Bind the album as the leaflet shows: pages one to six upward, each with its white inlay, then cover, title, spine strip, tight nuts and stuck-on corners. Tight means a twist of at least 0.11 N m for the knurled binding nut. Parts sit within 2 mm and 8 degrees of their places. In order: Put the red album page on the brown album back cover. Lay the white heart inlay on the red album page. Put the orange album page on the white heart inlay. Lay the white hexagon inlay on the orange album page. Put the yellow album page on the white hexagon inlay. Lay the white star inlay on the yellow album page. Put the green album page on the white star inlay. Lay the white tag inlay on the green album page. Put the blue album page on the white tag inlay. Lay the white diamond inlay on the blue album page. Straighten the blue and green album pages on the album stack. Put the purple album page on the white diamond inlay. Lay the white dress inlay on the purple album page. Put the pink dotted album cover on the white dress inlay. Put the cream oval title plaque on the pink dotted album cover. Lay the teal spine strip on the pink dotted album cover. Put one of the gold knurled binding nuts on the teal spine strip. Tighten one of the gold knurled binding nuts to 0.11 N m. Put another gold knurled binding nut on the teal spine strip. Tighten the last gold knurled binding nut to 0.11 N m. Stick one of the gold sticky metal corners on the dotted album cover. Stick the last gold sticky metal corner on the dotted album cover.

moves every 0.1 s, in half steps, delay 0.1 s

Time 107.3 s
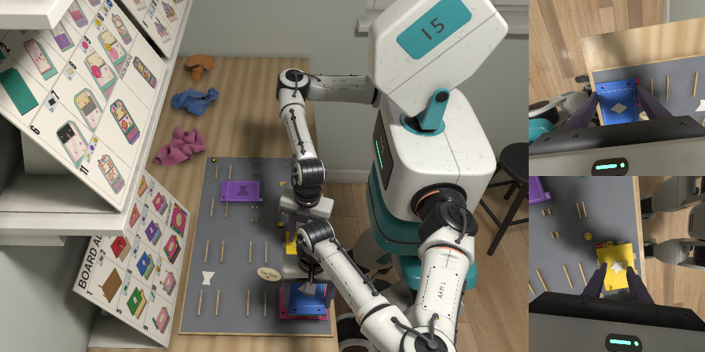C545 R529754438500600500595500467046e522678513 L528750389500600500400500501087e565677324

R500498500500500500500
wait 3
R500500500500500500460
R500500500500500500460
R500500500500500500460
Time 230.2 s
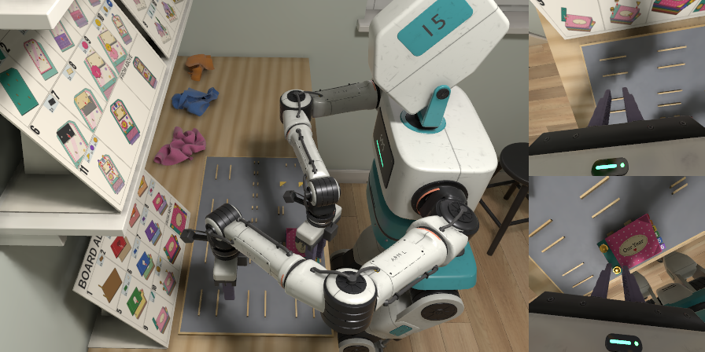C545 R536753423500600500546500589026e524684497 L482747396500600500502500600027e537669346

R500500500500390500500
R500500500500390500500
R500500500500390500500
R500500500500388500500e499492502
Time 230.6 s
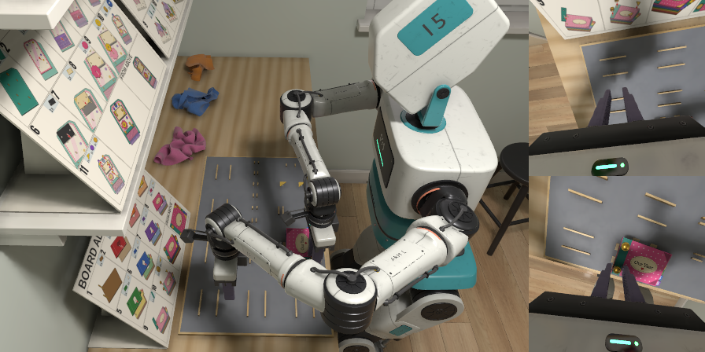C545 R536753423500600501475499597026e524684497 L482747396500600500502500600027e537669346

R500500500500388500500
R500500500500390500500
R500498500500390500500
R499500502501398498474
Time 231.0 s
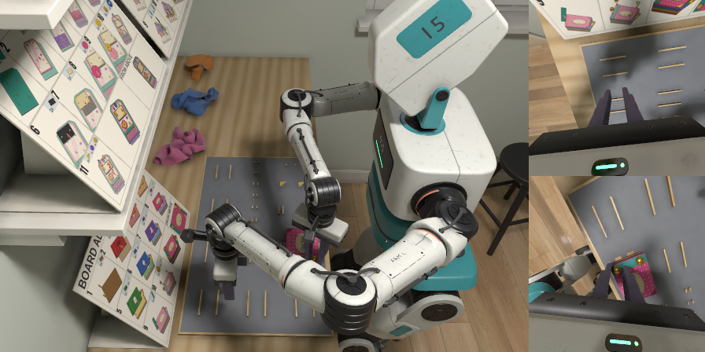C545 R536753423499600500411499545026e524683497 L482747396500600500502500600027e537670346

R498500499501436498500
hold
R500500500
hold
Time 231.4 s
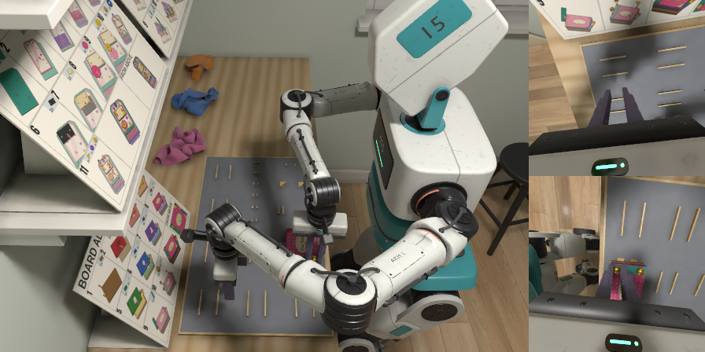C545 R536753423500600501400500508017e524683497 L482747396500600500502500600027e537670346

hold
R500500500499548502500e500496500
R500500500499596502500
R500500500500614500500e500500500
R500500500500614500500
